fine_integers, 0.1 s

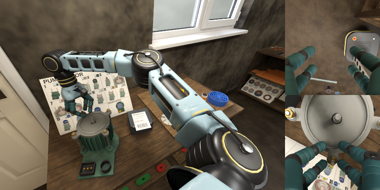R 549 -189 193, -17 -3 -99, -14 99 0, 18, tips 18 -17 131, 19 17 131, -19 16 131, -19 -17 131. L 303 401 241, 0 0 -100, 0 -100 0, 56, tips 19 36 131, 19 -36 131, -19 -37 131, -19 36 131. Base. Head -49 37. Camera 110 -65 575, 52 -60 -61, -76 -65 0
54857,-18930,19321,2153,-29646,195,1751,1850,-1683,13108,1857,1689,13124,-1857,1633,13075,-1857,-1717,13117,30321,40068,24113,31383,41,52,5626,1875,3605,13096,1857,-3642,13087,-1857,-3655,13085,-1857,3628,13096,0,0,0,-8614,6543

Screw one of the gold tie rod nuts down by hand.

55376,-19958,19277,12210,-27227,1055,1742,1849,-1672,13117,1857,1646,13126,-1857,1668,13086,-1857,-1692,13118,30310,40061,24098,31384,40,54,5618,1879,3619,13098,1857,-3658,13087,-1857,-3674,13085,-1857,3606,13095,-2,6,3,-8597,6542
